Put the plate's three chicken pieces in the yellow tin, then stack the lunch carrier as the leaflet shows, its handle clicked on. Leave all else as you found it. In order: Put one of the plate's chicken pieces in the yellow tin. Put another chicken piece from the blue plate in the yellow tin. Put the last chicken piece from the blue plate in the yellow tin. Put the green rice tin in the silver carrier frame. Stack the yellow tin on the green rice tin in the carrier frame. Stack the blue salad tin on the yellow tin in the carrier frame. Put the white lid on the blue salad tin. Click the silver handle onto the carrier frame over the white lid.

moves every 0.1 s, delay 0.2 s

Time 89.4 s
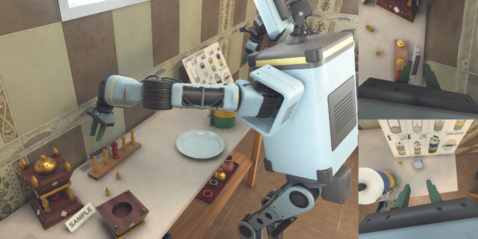C531 R587638633477593527545486588042e671611637 L413674505465593486427482566032e483601458

hold
R500500500
L499502500499500500500
L497507500499500499500
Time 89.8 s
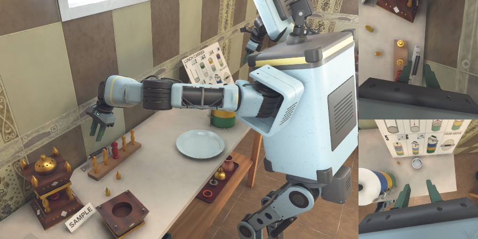C531 R587638634477593527545486588042e671611637 L413674505465593486427482566032e483601458

L495516502
L492525502499500498500
L492532502499501498500
L493535503
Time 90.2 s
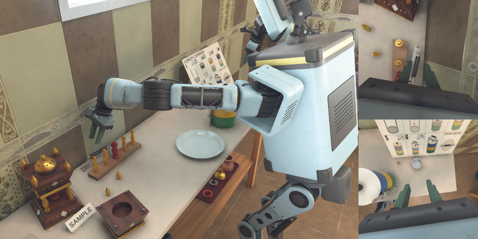C531 R587638634477593527545486588042e671610637 L411679505466593485427484566032e482603461

L495534504500500500500
L496531503
L497525502
L498516502
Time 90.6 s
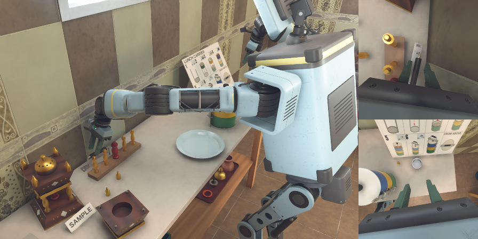C531 R587638634477593527545486588042e671611637 L408696506468593484427486567032e483615472

L499509502
hold
hold
hold
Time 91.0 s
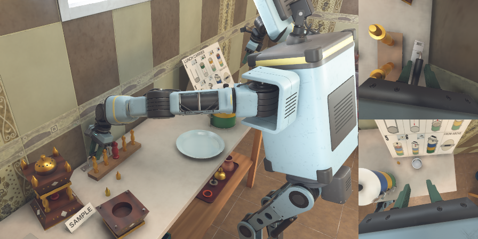C531 R587638634477593527545486588042e671611637 L408701507468593484427486567032e483619475

hold
L500500500500500500468
hold
hold
hold
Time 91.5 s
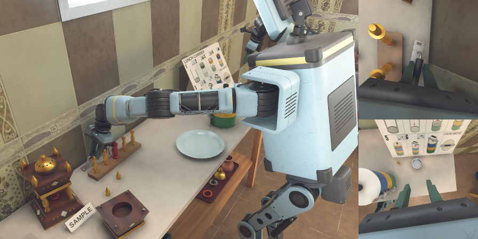C531 R587638634477593527545486588042e671611637 L408701507468593484427486567017e483619475

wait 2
L500496500
L500489500
L500480500
L500472499
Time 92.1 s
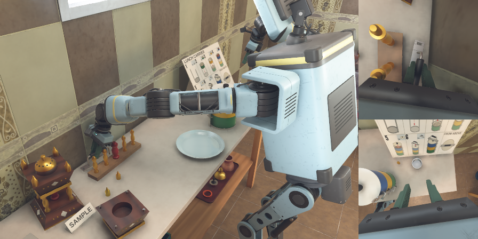C531 R587638634477593527545486588042e671611637 L408700507468593484427486567017e483619475

L500467499e497477492
L500465500
L501463498500501499500
L502457496500503499500
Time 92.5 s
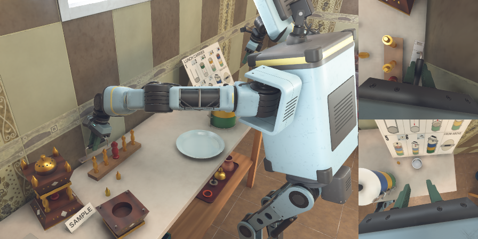C531 R587638634477593527545486588042e671610637 L408685507467593484427486567017e482608470

L507451497500504500500
L517451503500504500500
L526456509500503499500
L532461514500503499500
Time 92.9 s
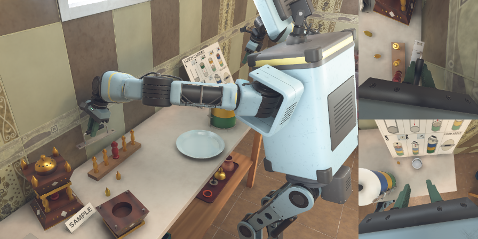C531 R587638634477593527545486588042e671610637 L411665506467593486431486571017e483597461

L536466518500503500500
L539470520500503500500e504481494
L541473522500504499500e504482498
L543476524500504499500e503485502
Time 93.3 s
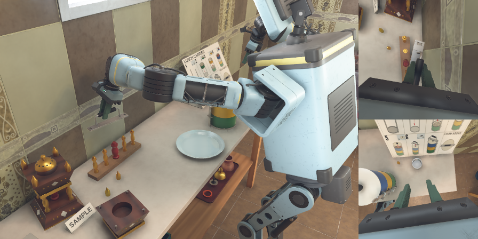C531 R587638634477593527545486588042e671610637 L424651512466593488434486573017e484591455

L544480525500503499500e503488504
L544481526500503499500e504487508
L544483525500504499500e503487511
L545485526500504500500e503488514
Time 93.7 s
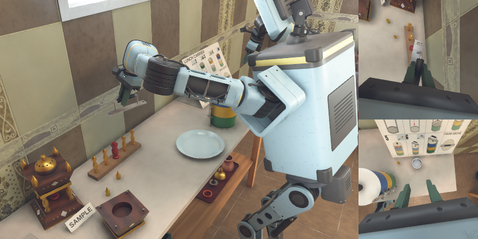C531 R587638634477593527545486588042e671610637 L443641523466594489438486577017e486584455

L545485527501503500500e504486517
L545488526500503499500e505485520
L545487527500504499500
L546489527500504500500
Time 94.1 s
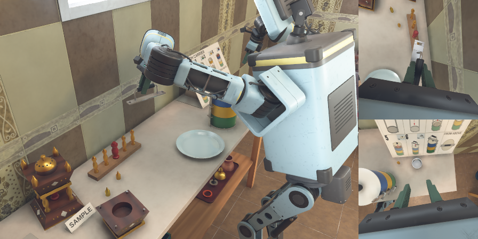C531 R587638634477593527545486588042e671610636 L465634535466594492442486581017e488576463

L545491527500503500500
L545491528500503499500
L545492528500504499500e512487532
L545493527500504500500e514487532
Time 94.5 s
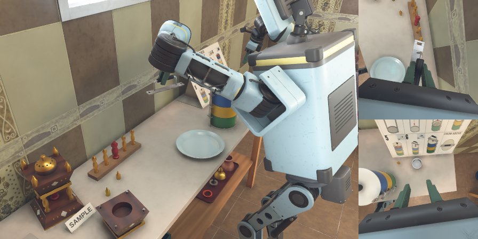C531 R587638634477593527545486588042e671610636 L482630546465594493446486583017e490572472

L545494527500503500500e515489533
L545494528501503500500e517490534
L544496528501504500500e520491535
L545498528500504500500e521495536
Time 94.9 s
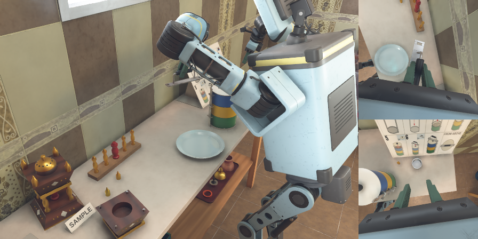C531 R587637634477593527545485588042e671610637 L502627559465594495451486586017e496567487

L545497529500504500500e522497535
L545500529500504500500e526497536
L544502529500504500500
L544504529500503500500
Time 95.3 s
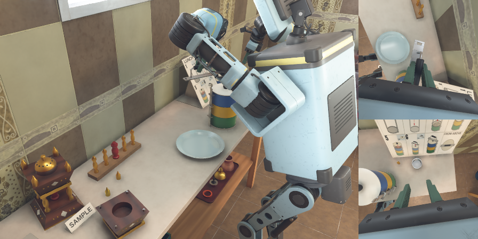C531 R587638634477593527545485588042e671610637 L525626573464593497457486589017e508564507

L541507529501503500500
L537511527501503500500
L530511523500503500500
L519508516500502500500
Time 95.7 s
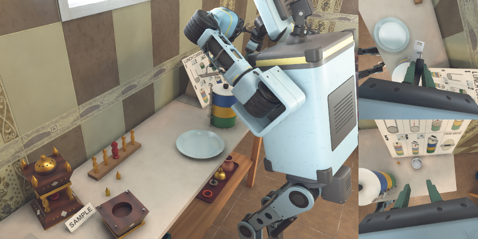C531 R587638634477593527545486588042e671610637 L541629584464593499460486591017e518565519

L510505508
L504502502501501500500
hold
L500499500
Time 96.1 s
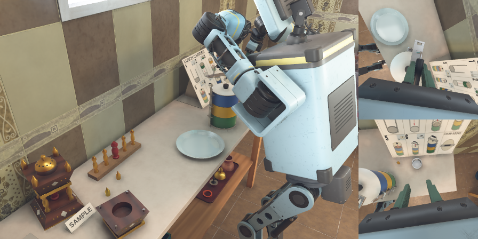C531 R587638634477593527545486588042e671610637 L548633591464593500463486592017e526569527

hold
L502500500
L504502498
L508505497
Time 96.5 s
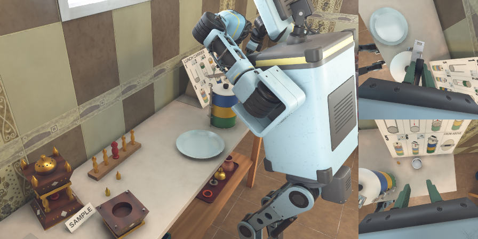C531 R587638634477593527545486588042e671610637 L549633591464593500463486592017e526569527

L511509496
L510511497501500500500
L505510499
L502506499
